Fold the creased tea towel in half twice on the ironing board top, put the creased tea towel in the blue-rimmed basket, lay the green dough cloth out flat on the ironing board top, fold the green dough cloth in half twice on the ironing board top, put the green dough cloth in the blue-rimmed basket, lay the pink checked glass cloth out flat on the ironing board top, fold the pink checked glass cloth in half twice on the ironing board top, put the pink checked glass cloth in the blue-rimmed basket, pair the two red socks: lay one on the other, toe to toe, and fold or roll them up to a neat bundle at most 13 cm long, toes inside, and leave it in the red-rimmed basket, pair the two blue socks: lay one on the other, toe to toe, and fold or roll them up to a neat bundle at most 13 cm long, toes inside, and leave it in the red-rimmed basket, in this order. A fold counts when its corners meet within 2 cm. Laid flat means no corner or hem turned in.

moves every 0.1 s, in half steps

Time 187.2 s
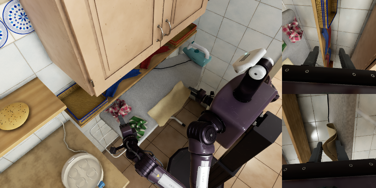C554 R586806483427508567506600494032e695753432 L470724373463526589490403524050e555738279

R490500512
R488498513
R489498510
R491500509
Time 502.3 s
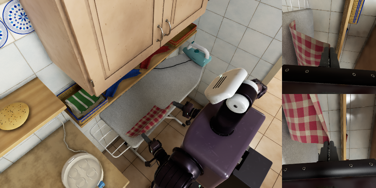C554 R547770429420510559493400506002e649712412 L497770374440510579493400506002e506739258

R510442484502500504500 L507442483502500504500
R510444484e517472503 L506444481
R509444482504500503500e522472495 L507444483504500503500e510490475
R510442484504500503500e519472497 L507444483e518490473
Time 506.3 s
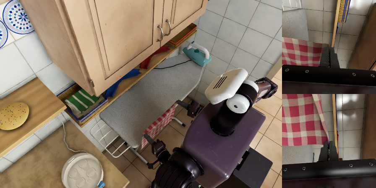C554 R552759423420508559494400505002e657706407 L501759368440508579494400505002e509735250

R491530505495500494500 L495532503495500494500
R485526510493500490500 L488528508491500491500
R477522521490500489500 L478524518488500490500
R468520530489500488500 L467520528489500488500
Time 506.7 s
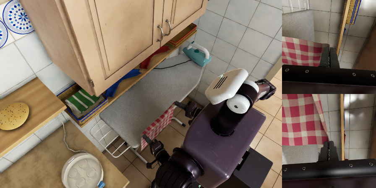C554 R549766426421516559488401511002e655708408 L498766370440516579489401511002e508736252

R460518536489500488500 L459518534489500488500
R458518537489500488500 L458518537489500488500e475508526
R459518534488500486500 L459518534489500488500
R462520531488500486500 L464520530489500488500
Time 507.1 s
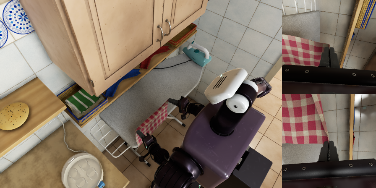C554 R540770435423528557479404519002e652709412 L489770379442528577479404519002e504738257

R467522528487500488500 L467522528488500486500
R469522527487500488500 L471524526486500487500
R469522527489500488500 L471524526487500488500
R470524524488500486500 L468524525489500488500
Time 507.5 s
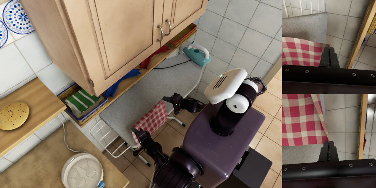C554 R532776442426540554470408527002e648711414 L482776386445540573470409527002e500739262

R468526525488500486500 L468526525489502488500
R468526525489498488500 L471524526489502488500
R471524526489498488500 L472526523488500486500
R471524526487500488500 L472526523488500486500
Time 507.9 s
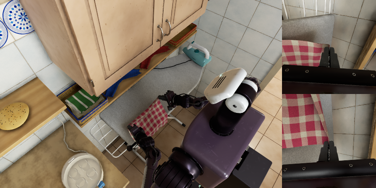C554 R525782449430552550461414535002e643714417 L474782392450552569461415535002e497740268

R470524524489500488500 L470524524490500489500
R471522526492500488500 L470524524491500491500
R471522526491500491500 L471524526493500490500
R470524524492500493500 L469524527493500490500
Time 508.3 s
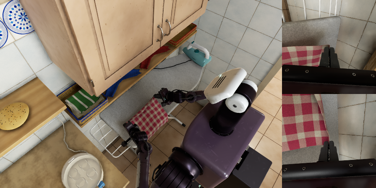C554 R518788455435561546455421541002e636719418 L467788399454560565455421541002e495741274

R470524524492500493500 L470524524493500490500
R470522524493500490500 L470522524494500492500
R471522526493500490500 L470522524492500493500
R469522527492500493500 L469522527491502491500
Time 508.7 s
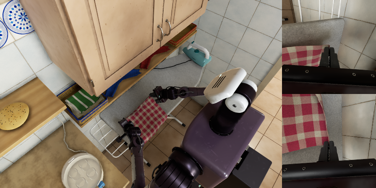C554 R511794462439567542450426546002e627724419 L460794405458567562450426546002e495742282

R469522527492500493500 L469522527493500490500
R468520525494500492500 L471522526494500492500
R472518521495500494500 L473518523495500494500
R478514518495500494500 L476514519495500496500
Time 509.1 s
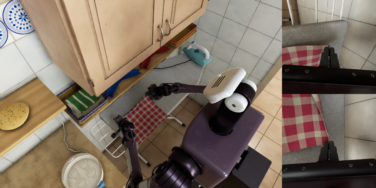C554 R504799468443573538446432549002e616728420 L454799412462572558446432549002e494742292

R482510514497500495500 L482510514495500496500
R487506509498500496500 L488506508
R495502503 L495502503499500498500
hold
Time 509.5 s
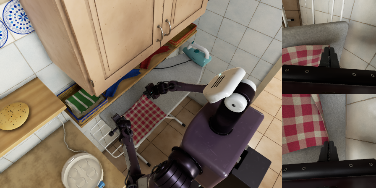C554 R501801471445575537444434551002e611728421 L451801414464574556444434551002e493741297

hold
hold
hold
hold
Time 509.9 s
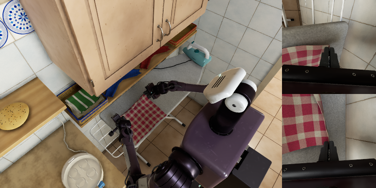C554 R501801471445575537445434551002e611728421 L451801414464574556444434551002e493741297

hold
hold
hold
R499502498499500498500 L497502499
R498506501 L496506500499500498500
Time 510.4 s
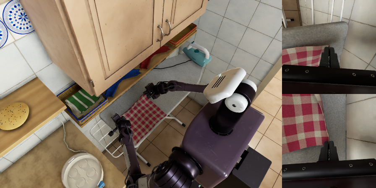C554 R500801471445575536444435551002e610729421 L450802415464574556444435551002e493741297

R496506502499500498500 L496508500
R498506501499500498500 L496506500499500498500
R499502498499500498500
L500500496
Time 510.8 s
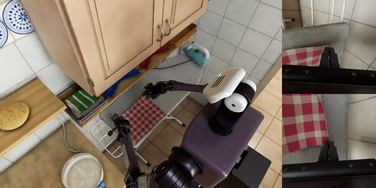C554 R500803471446576536443436551002e608729421 L449803415465575556444435551002e493741299

hold
hold
hold
hold
R496494502500500500512 L496494502500500500512
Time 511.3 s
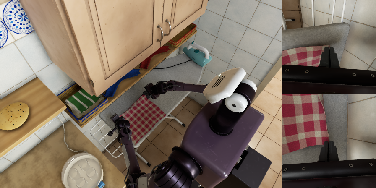C554 R500803471446576536443436551002e608729421 L449803415465575556444435551002e493741299

R494490505500500500526 L494488505500500500526
R490488507 L490488507
R489488505 L490490507
R493490504 L493492504
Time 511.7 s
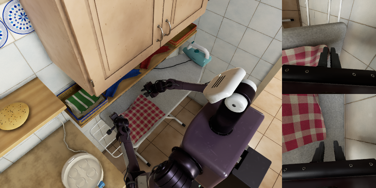C554 R498801473446576536444435551028e606728422 L447801417465575556444435551014e492740301

R496496502 L496496500
R493496504 L493496504
R488496506 L487496509
R484494513 L482494514
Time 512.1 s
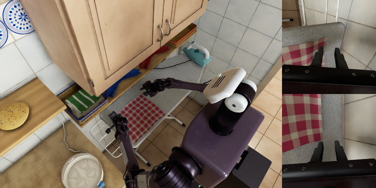C554 R496800475446576536444436552028e604728422 L445800418465575556444435551028e491739303

R483492515 L481492516
R480484514 L483486515
R485480510 L485480510
R492474506501500502500 L491476505501500502500
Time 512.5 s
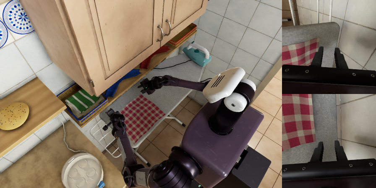C554 R492798479446576536443436552028e599727424 L441798422465575556443436552028e490737307

R496474502502500504500 L498474501
R500482500 L501482497501500502500
hold
R501498497
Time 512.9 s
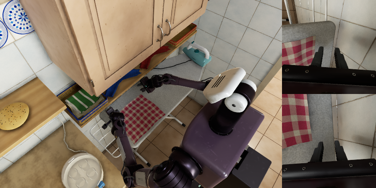C554 R491794479445575536444434551028e600727424 L441794423464575556444435551028e489737307

hold
R502498495 L500498496
R511494486503500501500 L509494487501502502500
R523492475504500500508 L518492478500502504508
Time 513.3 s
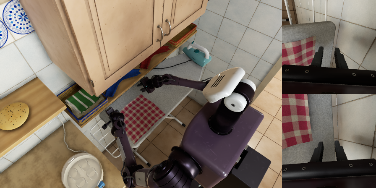C554 R492794479445575537445434551028e602727424 L441794422464574556445434551028e489738305

R535490459506498499500 L530490467499502507500
R545488452507498501513 L539488458498504510513
R548490449507498501500 L542488454497504513500
R546492450509498500505 L540492455497504513510
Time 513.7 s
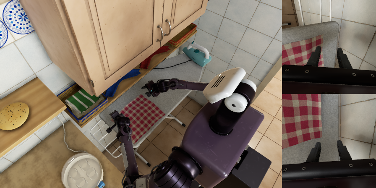C554 R501792469444573540444432547041e615726422 L449792414460572556451431554041e490740294

R544494450509496500500 L540496455498504510500
R546496450508496503510 L542496454500504509510
R546498450507500505500 L544498450502502508500
R548500449505500506510 L546500450506500508510
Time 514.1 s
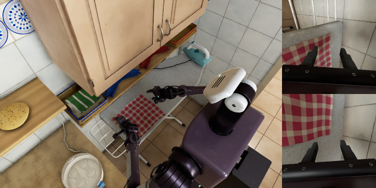C554 R512792458442569543444428541056e628723420 L459791404456570557458428555056e489739282

R548500449506500508500 L546500450508500507500
R548502449507500510510 L545502448508500507509
R547504451506500508500 L545504448510500506500
R544506450506500508510 L546506450509500504511
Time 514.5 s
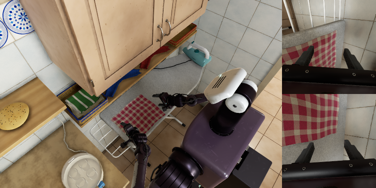C554 R523792447438564546449423538076e638718418 L469792392453563562462423550075e489737271

R546512450505500506500 L546514450506500504500
R546520450505500504510 L546522450505500504509
R543530453505500504500 L543530453505500504500
R540540455505500504504 L541538457505500504505
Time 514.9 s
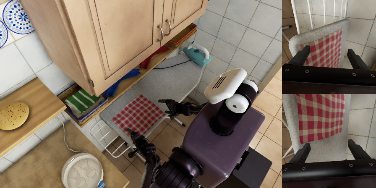C554 R533797436435559548452420535096e643717414 L479797382451559564464419547095e493737264

R532546466 L531546464
R521548476502500504500 L521550476503498501500
R515558481 L514558484
R511564486 L512564487
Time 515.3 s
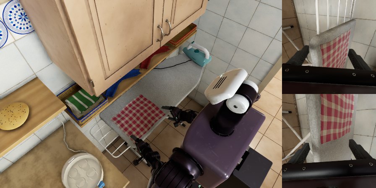C554 R538808431434557549454418534100e643723408 L484808376450557565465418545100e498739264

R507554492e479526486 L509556491
R504540495 L505540493
R501522497 L503522496
hold
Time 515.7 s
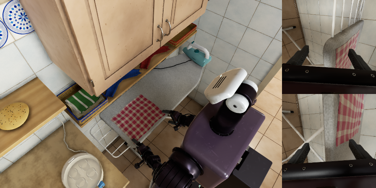C554 R539818430434557549454418534100e639727405 L486818375450557565465418545100e501741267

hold
hold
R503504496 L500504496
R503510496 L500512496
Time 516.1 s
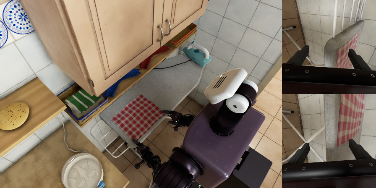C554 R539819429434557549454418534100e639727405 L486819374450557565465418545100e501741267

R503514496 L501514497
R502514499 L501512497
R502512499 L501512497
R501512497 L501514497
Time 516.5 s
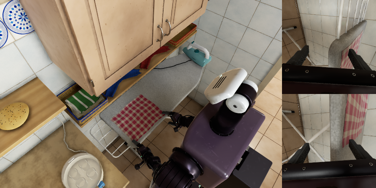C554 R540822429434557549454418534100e638729404 L486822374450557565465418545100e502742268

R501512497 L501514497
R502512499 L501512497
R501506497
R501502497
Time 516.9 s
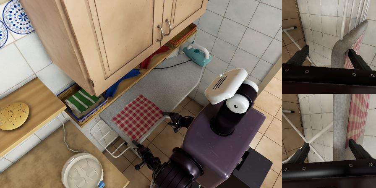C554 R540824429434557549454418534100e637730403 L486824374450557565465418545100e503742269

hold
hold
R504502494 L506502495
R509502491 L511502490
R512502487 L513502486
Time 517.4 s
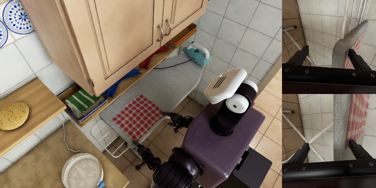C554 R540824429434557549455418534100e637730402 L487824373450557565465418545101e503742269

R515502486 L517502485
R515502486 L517502485
R516502487 L517502485498502501500
R516502487 L517502485
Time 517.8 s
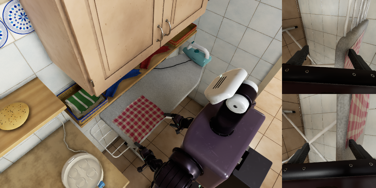C554 R543824427434557549455418534100e639729402 L490824371450557565465418545100e504742267

R516502487 L517502485500500500500
R514502488500500500500 L517502485
R514502488 L518502486500500500500
R513502486500500500500 L516502487
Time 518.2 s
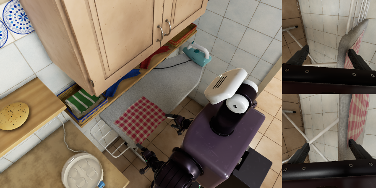C554 R545824425433556549455417533100e640729401 L493824369450556566465417544101e506742266

R512502489 L514502488
R509502491
L503500496501500502500
hold
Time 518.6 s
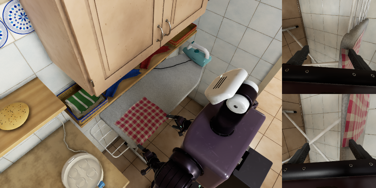C554 R547824424433556549455417534100e641729400 L495824367449556566466417544100e507742265

hold
hold
hold
R498494501505500506493 L498494501506500504492
R496490502511500512483 L497490504512500510482
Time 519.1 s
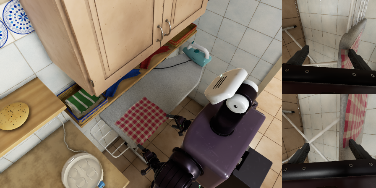C554 R546824424432553551458415531100e640729400 L494824368448552568468415541100e507742266

R496488500513500516500 L497490504515500512500
R492486502514500518473 L497488504518500513473
R493488504514500518500 L494488505518500513500
R491488505514500518481 L495488507518500513477
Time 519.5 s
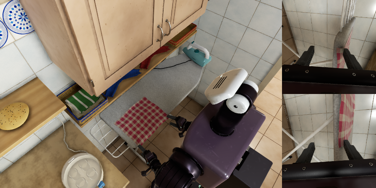C554 R545821425426538555469407522066e638733396 L493821369444538573477407530066e511744268

R491486505514500520500 L493486508519500515500
R491486505514500520488 L493486508519500515489
R493486504514500518500 L494486505518500513500
R494484505514500518492 L496486505518500513492
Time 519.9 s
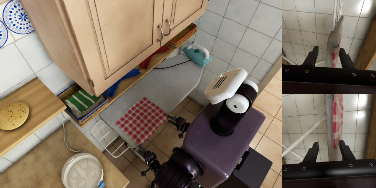C554 R543818427421521558483402512045e633737390 L491818371441521578487402516045e515746274

R496484505513500516500 L495486503515500512500
R496486502509500513500 L496486502514500511500
R497492499506500508500 L498490501
hold
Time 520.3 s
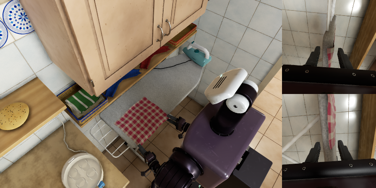C554 R542816427420510559491401506044e629740386 L491816372440511579493401508044e519747279

hold
L501500497
R501498497500502500494 L501498497500500500494
R501492497 L497494499
R499488498500500500488 L496488500500500500488
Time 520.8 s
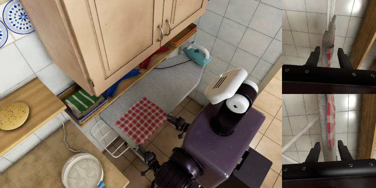C554 R542815427420510560491401506044e629740386 L491816372440511579493401508044e519747278

R501488497 L495486498
R501488497500500500496 L498488496500500500485
R501488497 L501490493
R501488497 L504490491
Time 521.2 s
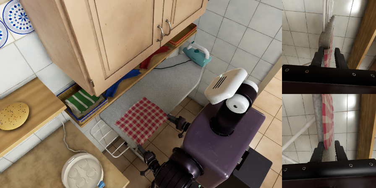C554 R542813427420511560491401506029e631739388 L490813372440511579493401509028e517746275

R501488497 L507490492
R503490496500500500495 L507490492501500502496
R503490496 L505488493
R503490496 L505490493
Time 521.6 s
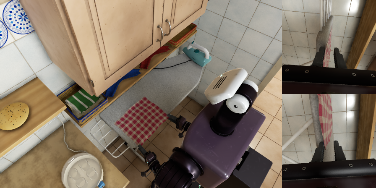C554 R542811427420511560491401506024e633738389 L491811371440510579494401508024e516746273

R501492497 L503494496
R501496497
hold
L501498497
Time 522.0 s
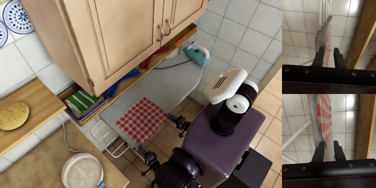C554 R542810427420511560491401506024e634737389 L491810370440510579494401508024e516746273

hold
hold
R501504497500500500490 L501504497500500500490
R501508497500500500484 L501508497500500500484
R501508497 L502510499
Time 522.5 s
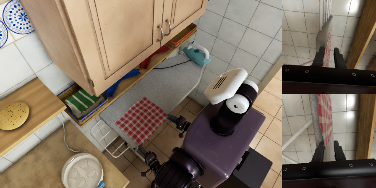C554 R542811427420511560491401506024e633738389 L492811370440510579494401508018e516746273

R501508497500500500476 L502508499502500499481
R501506497 L501506497
R501504497 L501506497
hold
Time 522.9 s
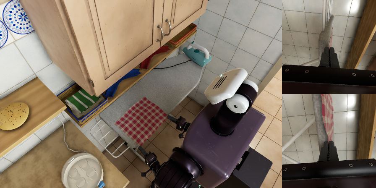C554 R542813427420511559491401507002e632739388 L492813370440510579494401508001e518746275

R502500499
hold
hold
hold
R499490498 L499490498e487498497
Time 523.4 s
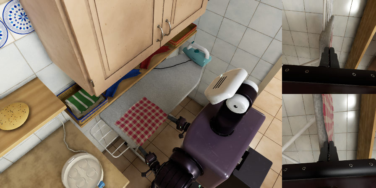C554 R543813427420511560491401507002e632739387 L492813370440510579494401508001e518746275

R499482498 L499482498
R502474499 L502476499
R502468499 L503470501
R502462499501500502500 L503462501502500499500
